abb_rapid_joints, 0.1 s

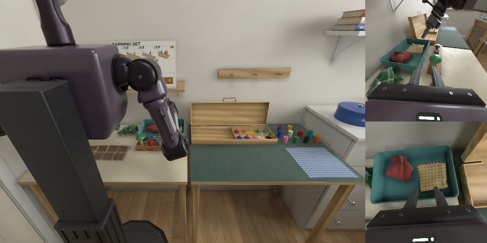R joints -5 17 -5 109 -29 -67 41, 513 -221 935, 53 1 -85, 1 -100 0, 40. L joints 8 47 -34 95 -45 22 15, 431 85 949, 20 -92 -34, -98 -19 -7, 27. Torso joints 859. Base. Camera -472 -367 1482, 88 4 -48, 3 -100 -2
T_ROB_R: MoveAbsJ [-5.4,17.2,-4.6,109.1,-29.2,-66.9,41.2], vmax, fine, tool0;
T_ROB_R: g_MoveTo 39.8;
T_ROB_L: MoveAbsJ [7.9,47.3,-34.0,94.5,-44.6,22.3,15.3], vmax, fine, tool0;
T_ROB_L: g_MoveTo 26.7;
Set_torso [858.7];
Set_base [0.0,0.0,0.0];

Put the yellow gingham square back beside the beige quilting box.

T_ROB_R: MoveAbsJ [2.0,17.4,-7.7,98.1,-26.7,-63.8,39.4], vmax, fine, tool0;
T_ROB_L: MoveAbsJ [7.8,47.4,-34.0,94.6,-44.6,22.3,15.3], vmax, fine, tool0;
Set_base [-0.1,-0.1,0.0];
